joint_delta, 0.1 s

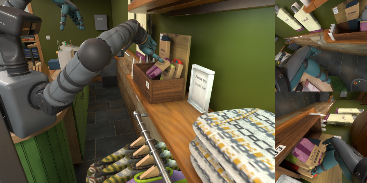R joints 4 128 14 97 111 -44 -41, 488 -374 197, 54 -54 -65, 70 71 0, 72, tips 15 -12 123, 15 106 124, 6 44 74, -10 40 66, -22 40 59. L joints 163 5 -97 54 122 -107 52, 325 -10 337, 0 0 -100, -100 0 0, 96, tips 15 12 123, 21 -106 124, 4 -106 125, -13 -107 122, -28 -104 102. Torso joints 848. Camera -223 -701 348, 79 48 -38, 52 -85 -1

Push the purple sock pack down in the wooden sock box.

R424501563390585443417501t500500500i499501500m500500500r500500500l500500500 L502504501504501499501500
